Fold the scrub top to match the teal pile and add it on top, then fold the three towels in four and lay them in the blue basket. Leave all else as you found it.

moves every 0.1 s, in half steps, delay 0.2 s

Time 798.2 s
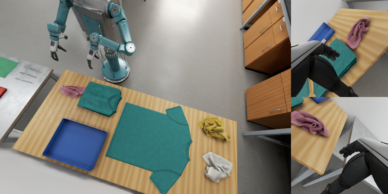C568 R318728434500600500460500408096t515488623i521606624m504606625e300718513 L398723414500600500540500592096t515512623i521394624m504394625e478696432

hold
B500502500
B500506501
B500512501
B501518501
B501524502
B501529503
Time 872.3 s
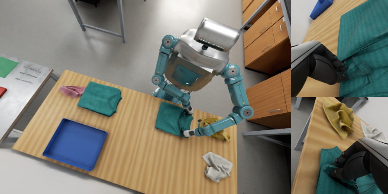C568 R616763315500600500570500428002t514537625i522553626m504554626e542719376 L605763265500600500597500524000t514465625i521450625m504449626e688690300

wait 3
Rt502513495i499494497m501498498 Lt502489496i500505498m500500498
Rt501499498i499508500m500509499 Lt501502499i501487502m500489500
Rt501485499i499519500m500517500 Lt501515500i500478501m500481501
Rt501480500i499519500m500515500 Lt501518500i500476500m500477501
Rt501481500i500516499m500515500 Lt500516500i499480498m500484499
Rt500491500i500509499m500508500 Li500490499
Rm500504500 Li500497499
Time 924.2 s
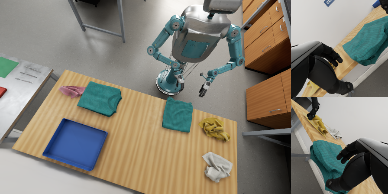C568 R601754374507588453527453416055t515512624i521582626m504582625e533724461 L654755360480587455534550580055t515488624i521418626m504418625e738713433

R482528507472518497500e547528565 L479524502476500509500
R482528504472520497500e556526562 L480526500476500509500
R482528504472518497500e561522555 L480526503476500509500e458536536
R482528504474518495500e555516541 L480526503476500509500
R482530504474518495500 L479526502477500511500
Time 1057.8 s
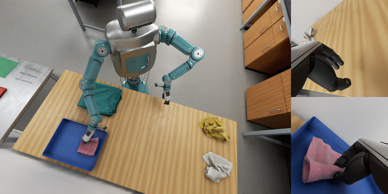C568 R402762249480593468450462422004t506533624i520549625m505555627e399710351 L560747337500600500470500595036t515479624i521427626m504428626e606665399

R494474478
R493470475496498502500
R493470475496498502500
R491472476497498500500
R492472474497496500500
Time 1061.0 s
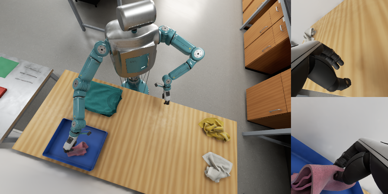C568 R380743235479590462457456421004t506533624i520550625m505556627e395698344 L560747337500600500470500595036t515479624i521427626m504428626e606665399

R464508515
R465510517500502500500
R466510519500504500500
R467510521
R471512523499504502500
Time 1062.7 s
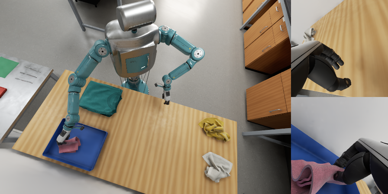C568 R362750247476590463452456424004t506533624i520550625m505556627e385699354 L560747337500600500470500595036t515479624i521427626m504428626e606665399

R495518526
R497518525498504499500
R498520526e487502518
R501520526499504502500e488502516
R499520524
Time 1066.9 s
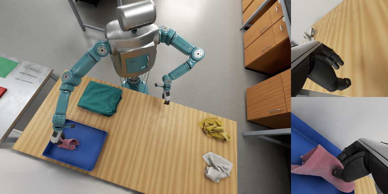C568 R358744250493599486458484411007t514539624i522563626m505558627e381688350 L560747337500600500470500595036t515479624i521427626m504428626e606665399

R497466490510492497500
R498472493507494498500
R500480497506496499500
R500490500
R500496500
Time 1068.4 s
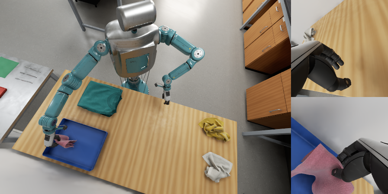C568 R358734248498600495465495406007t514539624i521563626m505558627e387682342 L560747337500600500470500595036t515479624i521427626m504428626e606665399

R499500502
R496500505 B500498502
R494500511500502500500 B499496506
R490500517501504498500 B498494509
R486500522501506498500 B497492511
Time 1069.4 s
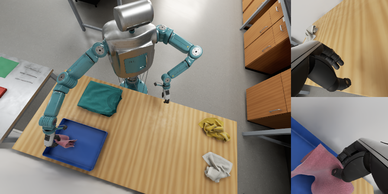C568 R358734248498600495465495406007t514539624i521563626m505558627e378682344 L559747340500600500466500594036t515479624i521427626m504428626e603665404

R479500539500508500500 B496486520
R479498539500508500500 B496486520
R481498538501508498500 B496486520
R481500536501508498500 B496486519
R482502534500508500500 B496487517
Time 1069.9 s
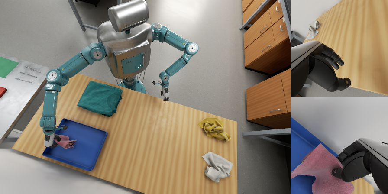C568 R358734247498600495465494406007t514539624i521563626m505558627e366675345 L558747345500600500459500591036t515479624i521427626m504428626e596665412

R485498531500506500500 B497488516
R487498528501504498500 B497490514
R489500522501504498500 B497492512
R490500517500504500500 B498494509
R493498512500504500500e498486503 B499495506
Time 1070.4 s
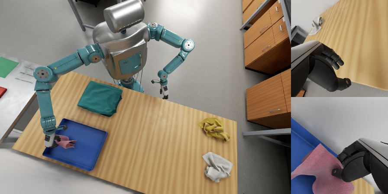C568 R359734247498600495466494406007t514539624i521563626m505557627e360660340 L557747349500600500453500588036t515479624i521427626m504428626e590665419

Re496500505 B500497503
R499500502
hold
hold
hold
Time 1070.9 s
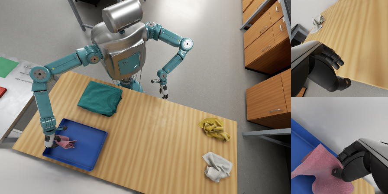C568 R359734247498600495465495406007t514539624i521563626m505558627e360657338 L556747351500600500451500587036t515479624i521427626m504428626e588665420

R500502500
hold
hold
hold
hold
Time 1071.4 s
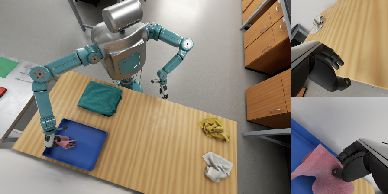C568 R359734247498600495465495406007t514539624i522563626m505558627e360657338 L556747351500600500451500587036t515479624i521427626m504428626e588665420

R501500508
R504500518
R509500529503500500500
R510500537
R509500542504500498500
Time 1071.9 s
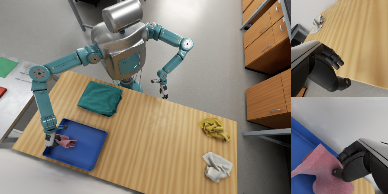C568 R359734249498600495465494406007t514539624i521563626m505557627e359654338 L556747351500600500451500587036t515479624i521427626m504428626e588665420

R511500543
R512500541504498498500
R510502540
R509502542503500500500
R510500540503500500500
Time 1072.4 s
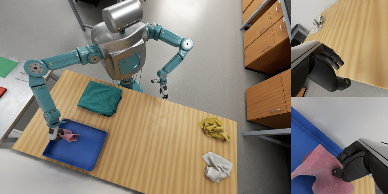C568 R362734259499600497466497406007t514539624i521563626m505557627e359644342 L556747351500600500451500587036t515479624i521427626m504428626e588665420

R509500532504500498500
R505500524
R503502512503500500500
R502500504
hold
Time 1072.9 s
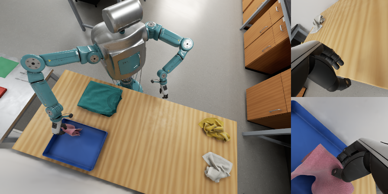C568 R364735269500600499466500406007t514539624i521563626m505557627e359639345 L556747351500600500451500587036t515479624i521427626m504428626e588665420

hold
hold
hold
hold
hold
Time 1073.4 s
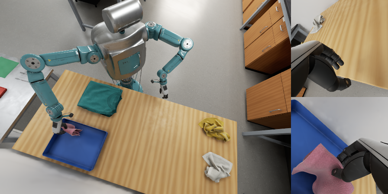C568 R364735269500600500466500406007t514539624i521563626m505557627e359638345 L556747351500600500451500587036t515479624i521427626m504428626e588665420

hold
hold
hold
hold
hold
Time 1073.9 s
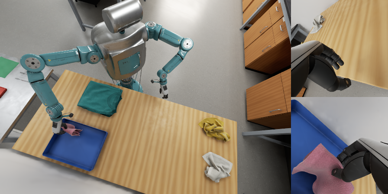C568 R364735269500600500466500406007t514539624i521563626m505557627e359638345 L556747351500600500451500587036t515479624i521427626m504428626e588665420

R498504493
R495508486
R494514478
R492518474
R491520471
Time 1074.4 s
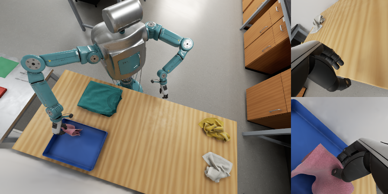C568 R364735268500600500466500406007t514539624i521563626m505557627e359640344 L556747351500600500451500587036t515479624i521427626m504428626e588665420

R493520472
R493522472
R492524474
R492524474503500500500
R492524474
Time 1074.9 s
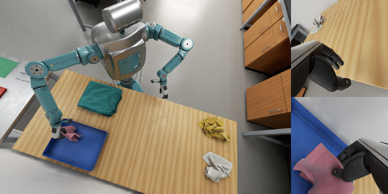C568 R362741260500600500467500406007t514539624i522563626m505557627e359648340 L556747351500600500451500587036t515479624i521427626m504428626e588665420

R491526476503500500500
R491526476
R493526475501500498500
R492526477
R492528477503500500500
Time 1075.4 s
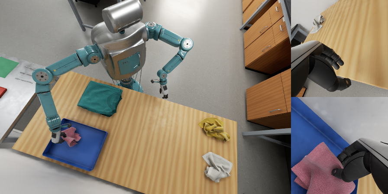C568 R360748254501600503467503406007t514539624i521563626m505557627e360662338 L556747351500600500451500587036t515479624i521427626m504428626e588665420

R492528477
R492528477503500500500
R492528477503500500500
R494528478503502500500
R493528480503502500500
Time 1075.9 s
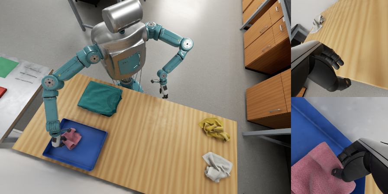C568 R357755248502600506467506406007t514539624i521563626m505557627e364677335 L556747351500600500451500587036t515479624i521427626m504428626e588665420

R495522484
R497516488500500500500
R498510493
R500504497500500500500
R500500500
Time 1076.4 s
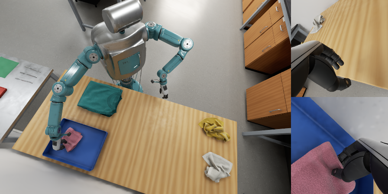C568 R356762243503600508466508406007t514539624i522563626m505557627e374687329 L556747351500600500451500587036t515479624i521427626m504428626e588665420

hold
hold
R501488508 L500498500499500502500t500502500i500498500m500498500
R505472521497500500500 L500498500498500503500t500508500i500493500m500492500
R509456534496500502500 L500494500496502505500t500513500i500487499m500487499
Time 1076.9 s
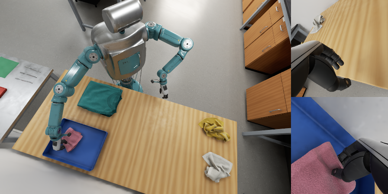C568 R356762243503600508467508406007t514539624i522563626m505557627e374688329 L556747351500600500451500587036t515479624i521427626m504428626e588665420

R513446542496500502500 L500492500498502506500t500517500i500483499m500483499
R518440543496498502500 L501492498497502508500t500518500i500483500m500483500
R519438542496498499500 L501492498496502509500
R520436537498496499500 L501490498493500512500
R521434533498494499500 L501488498492498514500
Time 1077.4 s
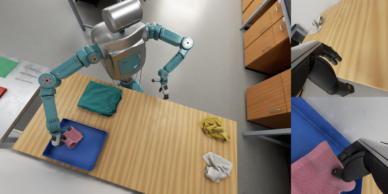C568 R359750251500600504467504406006t515539624i522563626m505557627e361668337 L556746350495600497452500588071t515496625i521410625m504410625e590665423

R524432528498492499500 L502486501491496516500
R528432523500492500500 L500484500491496516500
R529434521500490500500 L501484498491496516500
R533436522498490499500 L501484498491496516500
R541440523498490499500 L498484499490496517500
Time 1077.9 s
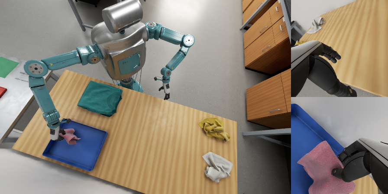C568 R365733259500600501473501404006t515539624i522563626m505557627e361642340 L556742350482598490450500587084t515503624i521404626m504404626e592665430

R545444523500488500500 L500484497488496519500
R549452524500486500500 L500486497487496518500e505502526
R557458525500484500500 L500486497486496519500
R562464521500484500500 L498486499486496519500
R565466516500484500500 L498488499487496518500
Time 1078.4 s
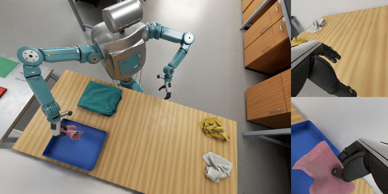C568 R376717266500600500483500401006t515539624i522563626m505557627e363628347 L555738349468592479447500585084t515503624i521404626m504404626e594666437

R566470514501486498500 L498490499488496516500
R569472514501486498500 L500490497488496516500
R569474514500486500500 L497490498488496516500
R569476511500486500500 L498490496488496516500
R570478510501486498500 L498490496489498514500
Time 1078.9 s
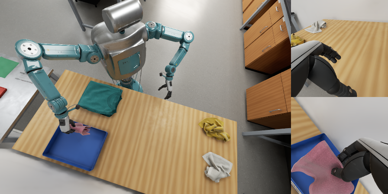C568 R394708270500600500498500400006t516539624i521564626m505557627e365622350 L554734348454583468444501583084t515503624i521404626m504404626e594670445

R573480509501488498500e516492485 L497492498489498514500
R572482511500488500500 L497492498489496514500
R572482511500486500500 L498492499491496516500
R572482511500486500500 L497492498489496514500
R567484510501488498500 L497494498489498514500
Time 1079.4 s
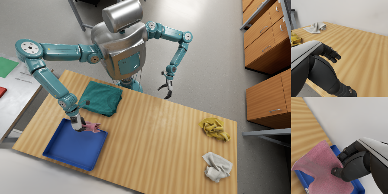C568 R413702273500600500510500400006t517540624i521564626m505557627e368620347 L553731347444572458441502581084t515503624i521404626m504404626e594674449

R542490507 L498496499
R516496502500498500500
R500500500
L500500500
hold
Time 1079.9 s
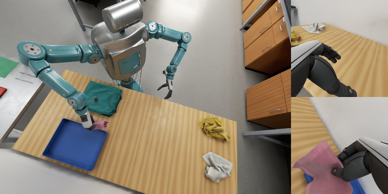C568 R427699275499600500518500402005t517540624i521564626m505557627e372619343 L552729346439563453440501580084t515503624i521404626m504404626e593678452

hold
hold
L502500501
hold
hold
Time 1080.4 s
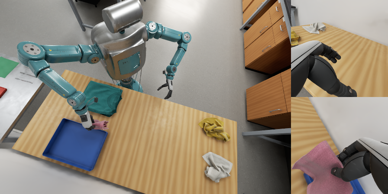C568 R426699275500600500518500402005t517540624i521564626m505557627e372620343 L552729346439563453440501580084t515503624i521404626m504404626e593678452

hold
hold
Re484522498
Re465552494
Re459568492
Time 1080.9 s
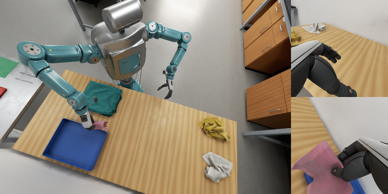C568 R426699275500600500518500402005t517540624i521564626m505557627e372620343 L552729346439563453440501580084t515503624i521404626m504404626e593678452

Re463576490
Re468578489
Re476576489
Re484576488
Re487572490
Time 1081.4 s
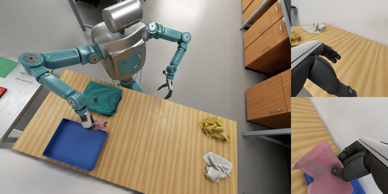C568 R426699275500600500518500402005t517540624i521564626m505557627e362637341 L552729346439563453440501580084t515503624i521404626m504404626e593678452

Re494560491
R500500500e498544493
Re498532496
Re501522496
Re498518496
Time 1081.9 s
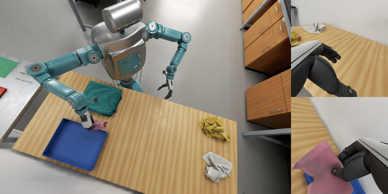C568 R426699275500600500518500402005t517540624i521564626m505557627e359654338 L552729346439563453440501580084t515503624i521404626m504404626e593678452

hold
hold
Re500508497
hold
hold
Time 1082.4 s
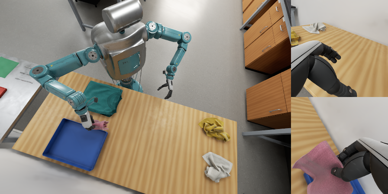C568 R426699275500600500518500402005t517540624i521564626m505557627e359658338 L552729346439563453440501580084t515503624i521404626m504404626e593678452

hold
Re500502497
R504500501 L500500500499498502500
R529494504500494500500e513516482 L500498497495498506500
R556488509500490500500e528518466 L498494496492498511500e496504502
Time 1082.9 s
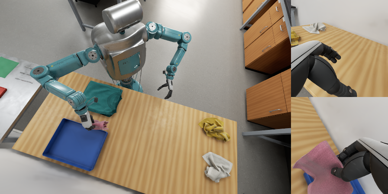C568 R426699275500600500518500402005t517540624i521564626m505557627e360659338 L552729346439563453440501580084t515503624i521404626m504404626e594678452

R570484512500488500500e538514459 L497494498489496514500e493524512
R582480516500484500500 L496494499489496514500
R589476521500482500500 L498494499488496516500
R579482521500486500500 L498490496488498516500
R569488521500488500500 L495492496488498516500
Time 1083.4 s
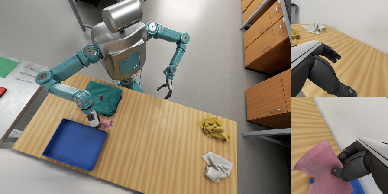C568 R439697278500600500526500404005t517540624i521564626m505557627e367663330 L551728345434554447437501578084t515503624i521404626m504404626e592683455

R569486521500486500500 L494492495486496515500
R571486522500486500500 L495494496486496515500
R572486524500488500500 L496492495486498515500
R571486525501488498500 L495492496486498515500
R568488526501486498500 L495494496486496515500
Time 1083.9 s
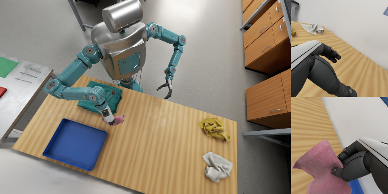C568 R459693284499600500539500408005t518540623i521564626m505557627e381665319 L550725344429537440435500576084t515503624i521404626m504404626e588693459

R567488527498486499500 L495494496488496513500
R569488528498488499500 L495494496488496513500
R570490527500488500500e562492481 L494492495486498515500
R569490528500488500500 L495494494486498515500
R567490530500486500500 L495494494486496515500
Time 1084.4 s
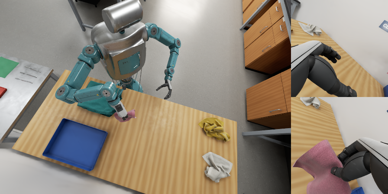C568 R478689291500600500550500413005t518540623i521564626m505557627e397666312 L549722343427520435433501575084t515503624i521404626m504404626e581704462

R567490530500486500500 L495494496488496513500
R567492530500488500500 L495494496488496513500
R569492531500488500500 L494494495486496515500
R568494533501486498500 L494494495486498515500
R565494533500486497500 L494496495488498513500
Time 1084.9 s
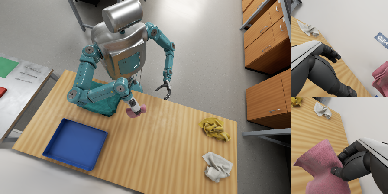C568 R497687299500600500560500420005t518541623i521564626m505556627e415665308 L548720341427502431431501573084t515503624i521404626m504404626e571716463

R567494534498488499500e556484505 L494496495488496513500
R565494533500488500500e555476506 L494494495488496513500
R554496528500490500500 L495494496489498512500
R540498520501492498500 L495496496491498508500
R522498511
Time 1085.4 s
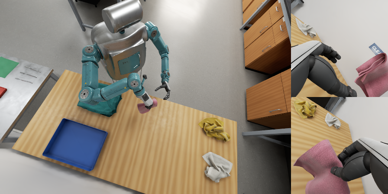C568 R515685308500600500569500427004t519541623i521564626m505556627e431661309 L546717340430485430429500571084t515503624i521404626m504404626e560725462

L498500499
R500500500498500499500
hold
hold
hold
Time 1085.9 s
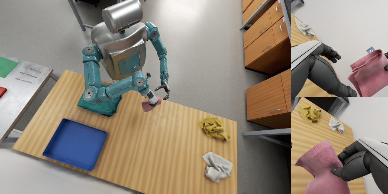C568 R521685310500600500571500430004t519541623i521565626m505556627e436661310 L546717340432479430429500570084t515503624i521404626m504404626e556727461

hold
hold
L498500499
hold
hold
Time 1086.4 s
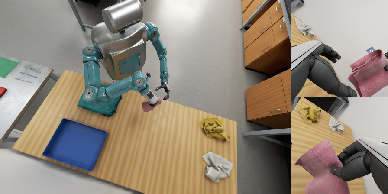C568 R521685310500600500571499430004t519541623i521565626m505556627e436661310 L546717340432479430429500570084t515503624i521404626m504404626e556727461

hold
hold
hold
L503498492499504502500
L508498483499508502500
